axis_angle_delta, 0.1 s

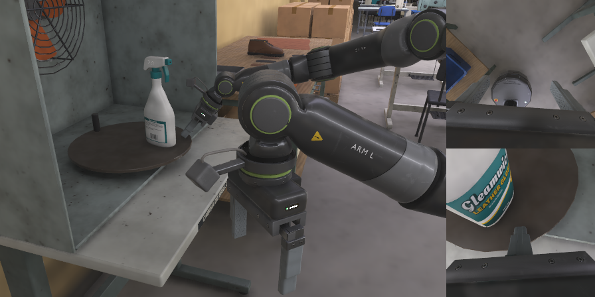R 442 -780 16, 54 -31 -78, -50 -87 0, 0. L 608 -62 132, 0 0 -100, 0 -100 0, 110. Camera 830 269 465, -41 -82 -41, -89 45 0

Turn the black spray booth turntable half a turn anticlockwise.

right position: -0.5 -4.0 -0.6; rotation: 0.19 0.32 0.93 1.6
left position: 0.2 -0.2 -0.1
